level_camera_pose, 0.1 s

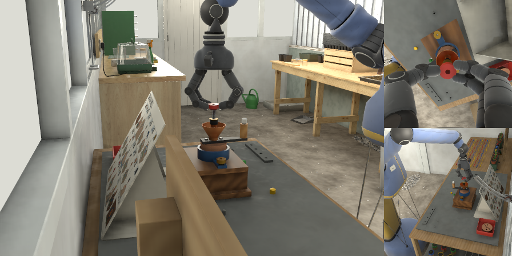R 60 238 1063, 0 100 0, -95 0 31, 23, tips 0 -26 158, 15 20 160, -15 19 160. Base. Camera 487, 0 27 96, 100 1 0
R515560516500600500405500531023t500500500i500500500m500500500 B500500500

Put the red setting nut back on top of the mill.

R515561516500600500405500531009t500507497i500494498m500492497
